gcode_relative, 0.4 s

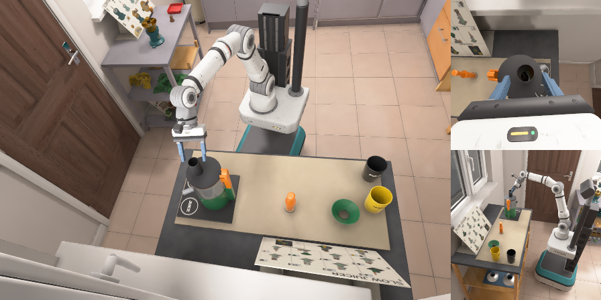R 690 -26 326, 51 19 -84, 35 -94 0, 68. Camera 1062 407 1153, -44 -34 -83, -39 91 -16

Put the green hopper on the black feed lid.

G91 G1 X-37.8 Y48.9 Z22.6 A0.0 B-0.9 C2.7 S109.5
